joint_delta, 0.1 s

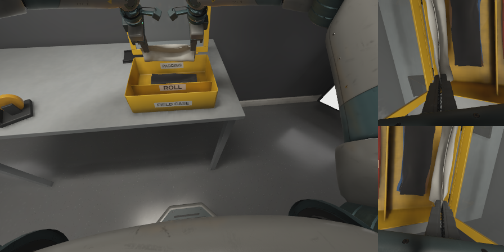R joints 109 19 -110 78 -97 66 -27, 818 -94 1043, 50 0 -87, 87 -1 50, 3. L joints 111 21 -114 79 -94 62 -29, 822 122 1044, 50 0 -87, -87 1 -50, 3. Torso joints 671. Base. Head -6 54. Camera 129 -7 1386, 58 -6 -82, -10 -100 0

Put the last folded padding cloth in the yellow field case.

R464489492467479472492497 L462488493468479473496498
